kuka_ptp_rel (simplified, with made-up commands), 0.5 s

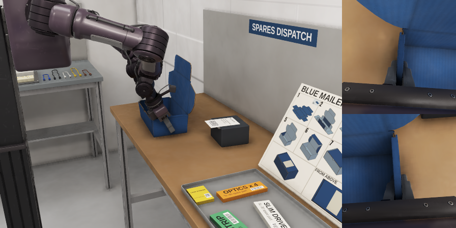R joints 73 22 -112 94 -52 -43 -22, 489 -56 879, 46 -2 -89, -6 -100 -1, 9. L joints 67 48 -102 101 -40 -38 -56, 515 183 894, 45 -2 -89, -7 -100 -1, 9. Torso joints 858. Base. Camera 31 -1385 1447, 31 89 -34, 94 -34 -3

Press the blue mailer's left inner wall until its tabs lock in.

R: PTP_REL {A1 -0.11, A2 -1.41, A3 0.78, A4 -1.24, A5 -1.56, A6 0.27, A7 0.65}
R: GRIP(32.2)
L: PTP_REL {A1 -1.79, A2 -2.70, A3 -2.93, A4 -4.91, A5 5.25, A6 1.06, A7 -2.23}
L: GRIP(6.7)
